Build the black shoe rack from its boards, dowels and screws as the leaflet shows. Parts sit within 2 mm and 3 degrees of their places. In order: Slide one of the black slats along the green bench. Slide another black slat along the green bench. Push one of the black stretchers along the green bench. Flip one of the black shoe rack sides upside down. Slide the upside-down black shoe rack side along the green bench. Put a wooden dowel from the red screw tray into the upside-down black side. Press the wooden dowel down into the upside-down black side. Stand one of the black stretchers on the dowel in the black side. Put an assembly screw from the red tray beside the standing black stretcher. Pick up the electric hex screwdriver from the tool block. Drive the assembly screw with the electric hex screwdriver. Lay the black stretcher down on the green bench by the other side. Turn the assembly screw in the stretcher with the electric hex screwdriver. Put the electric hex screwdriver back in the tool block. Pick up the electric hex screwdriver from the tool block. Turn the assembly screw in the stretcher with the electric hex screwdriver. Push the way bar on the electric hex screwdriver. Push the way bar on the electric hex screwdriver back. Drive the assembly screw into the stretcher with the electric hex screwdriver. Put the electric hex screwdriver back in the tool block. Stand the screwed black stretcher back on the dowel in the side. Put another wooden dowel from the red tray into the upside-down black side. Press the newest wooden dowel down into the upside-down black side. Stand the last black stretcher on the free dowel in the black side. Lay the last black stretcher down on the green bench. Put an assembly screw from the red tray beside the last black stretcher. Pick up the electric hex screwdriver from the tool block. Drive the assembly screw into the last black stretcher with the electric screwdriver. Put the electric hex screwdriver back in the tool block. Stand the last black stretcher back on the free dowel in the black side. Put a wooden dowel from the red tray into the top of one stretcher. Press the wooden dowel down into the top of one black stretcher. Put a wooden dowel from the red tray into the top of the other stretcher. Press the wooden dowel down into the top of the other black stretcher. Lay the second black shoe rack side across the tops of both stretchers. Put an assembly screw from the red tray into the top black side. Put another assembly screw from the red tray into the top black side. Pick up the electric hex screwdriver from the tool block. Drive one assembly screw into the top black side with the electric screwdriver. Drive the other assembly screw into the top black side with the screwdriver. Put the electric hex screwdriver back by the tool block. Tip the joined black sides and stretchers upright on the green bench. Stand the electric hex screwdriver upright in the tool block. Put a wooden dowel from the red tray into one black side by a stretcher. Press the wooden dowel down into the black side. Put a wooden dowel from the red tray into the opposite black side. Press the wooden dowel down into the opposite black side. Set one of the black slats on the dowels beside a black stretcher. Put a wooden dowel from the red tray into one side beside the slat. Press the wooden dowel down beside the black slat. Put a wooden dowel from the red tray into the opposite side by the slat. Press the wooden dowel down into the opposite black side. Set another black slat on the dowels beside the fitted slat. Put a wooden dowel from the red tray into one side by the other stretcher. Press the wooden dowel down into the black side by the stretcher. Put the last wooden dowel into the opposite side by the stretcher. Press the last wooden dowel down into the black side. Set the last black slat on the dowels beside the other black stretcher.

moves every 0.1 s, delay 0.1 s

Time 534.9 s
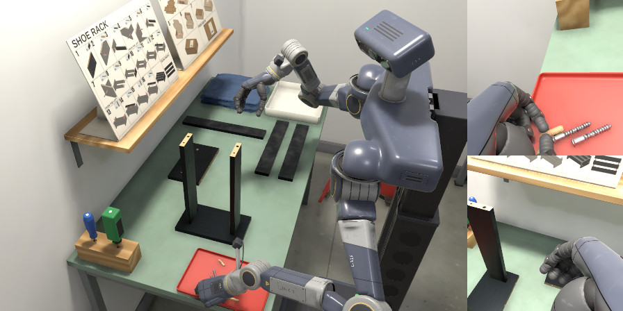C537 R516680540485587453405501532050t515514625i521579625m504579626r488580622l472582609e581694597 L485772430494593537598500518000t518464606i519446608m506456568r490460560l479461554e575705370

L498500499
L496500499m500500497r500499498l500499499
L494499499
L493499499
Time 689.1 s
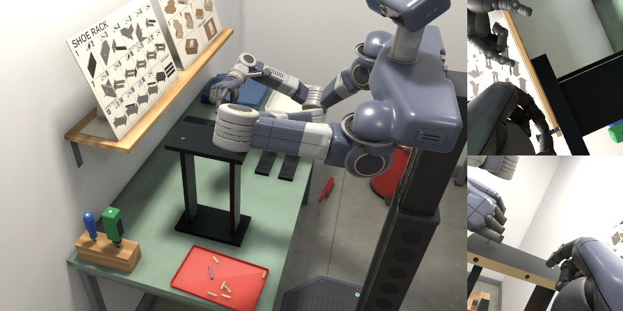C537 R496676530483571432456432441055t515499624i515594625m506544574r490541566l479539560e581693579 L501674487416534458544499410000t518463606i519447608m507455562r490456556l478459551e504625436

Lt499500500i499500500
Lt499501500i496500500
L502500499t500503500i499498500
Lt500505500i499496500
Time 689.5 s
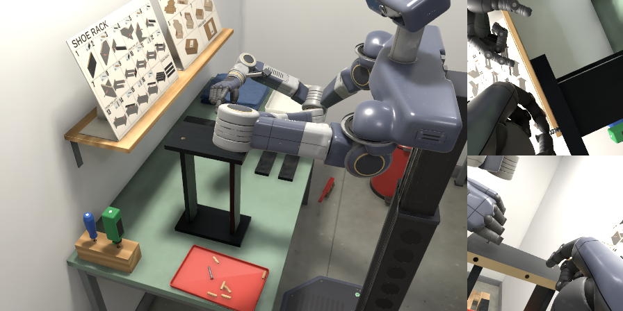C537 R496676530483571431456432441055t515499624i515594625m506544574r490541566l479539560e581693579 L501674487416534458544499410000t518464606i520446609m507455562r490456556l478459551e504625436

Lt500508501i498490499m500501503r500501502l500501501
Lt500505500m500501506r500503504l501502505
Lr500502507l500501504
Lm499500506r500500504l500501503
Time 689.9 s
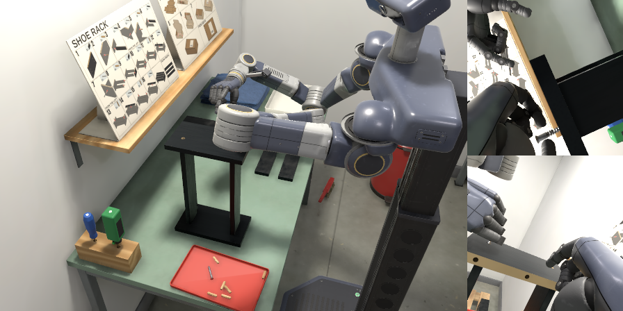C537 R496676530483571432456432441055t515499624i515594625m506544574r490541566l479539560e581693579 L501674487416534458544499410009t518471607i518437608m507456566r490459559l478460553e504625436

Lm499500506r500500502l500501504
Lr500500502l501501504
Lm500501503l501500504
Lm500500502r500500502
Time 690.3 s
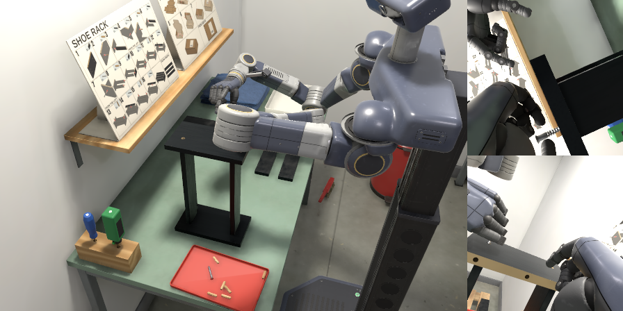C537 R496676530483571432456432441055t515499624i515594625m506544574r490541566l479539560e581693579 L501674487416534458544499410010t518470606i518435608m506456573r490459563l479461558e504625436

Lr500500502
L503499500
L506497502r500501501e502494508
L510492504r500501501e504487514
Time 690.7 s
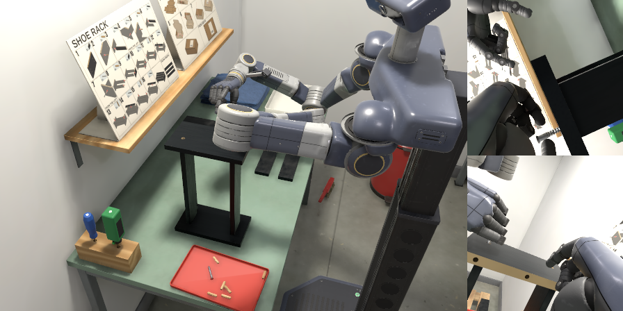C537 R495676530483571432456432441055t515499624i515594625m506544574r490541566l479539560e581693579 L502674487416534458544499410010t518470606i518435608m506456574r490459565l479461560e504625437

L513484505e506483515
L513477505e506482509
L510472503e507481501
L506474502e506482496
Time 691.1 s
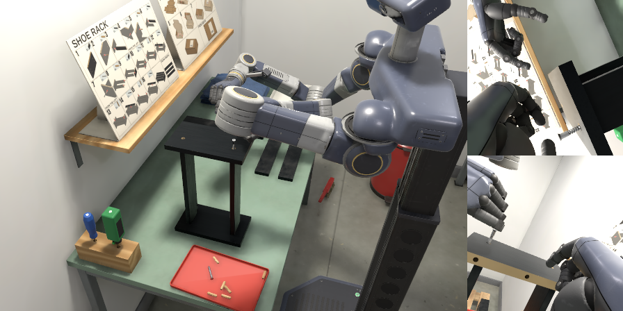C537 R496676530483571431456432441055t515499624i515594625m506544574r490541566l479539560e581693579 L506666490416534458544499410010t518470606i518435608m506456574r490460566l479461560e506618442

L503481500e505487495
L502489499e503492497
hold
hold
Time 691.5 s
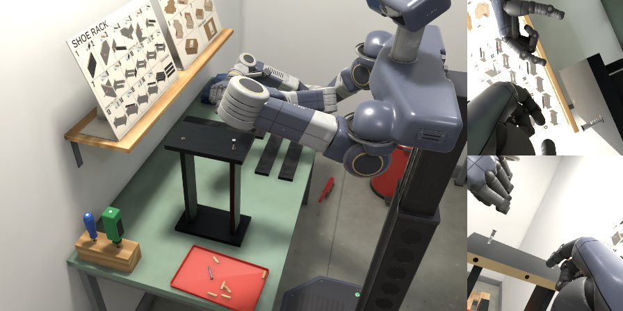C537 R496676530483571432456432441055t515499624i515594625m506544574r490541566l479539560e581693579 L507659490416534458544499410010t518470606i518435608m506456574r490460566l479461560e508612441

hold
R500500500 L492502493504499499500t500498499i500502499
R499499500 L483504485508499497500t500492497i501507497m500500498r500500498l500500498
R498499499 L473507475512499494500t500497499i501503499m500500499r499500500l500500499
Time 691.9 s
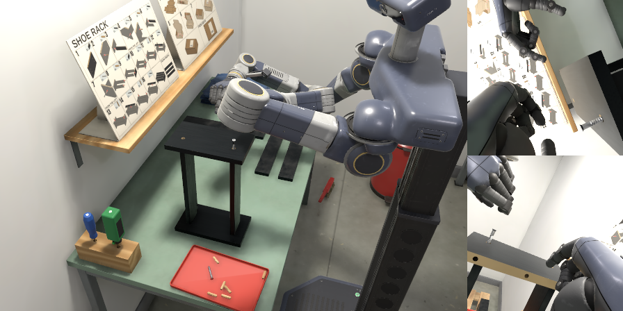C537 R495676531483571431456432441055t515499624i515594625m506544574r490541566l479539560e581693579 L505660489417537459545502411008t518470606i518436607m506456574r490460566l479461560e507612438

R497499498 L466510469515499493500t500492497i501508497m500500498r500500498l500500498e507525412
R497499499 L463512466516499492500t499503502i499498502m500500502r500500501l500500501e518542403
R497499500 L462511466517499492500i499497502e533548407
R497499501 L462510466517499493500t500505502m500500502r500500502e547539418
